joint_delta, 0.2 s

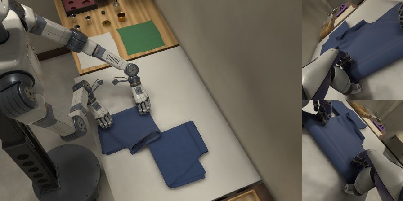R joints 21 -2 -85 67 -7 -107 139, 340 -13 24, 6 -13 -99, 48 -87 14, 57, tips 15 11 124, 21 82 126, 4 83 125, -13 83 121, -28 86 109. L joints 41 8 -67 35 106 -43 -92, 536 6 25, 1 -14 -99, -12 98 -14, 57, tips 15 -11 124, 21 -83 126, 4 -83 125, -12 -84 122, -28 -85 109. Torso joints 936. Base. Camera 335 -955 1559, 15 54 -83, 96 -29 -1

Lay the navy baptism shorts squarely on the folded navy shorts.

R499499500495499504501501t500500500i500500500m500500500r500500500l500500500 L500496503491502499493501t500500500i500500500m500500500r500500500l500500500 B500500500
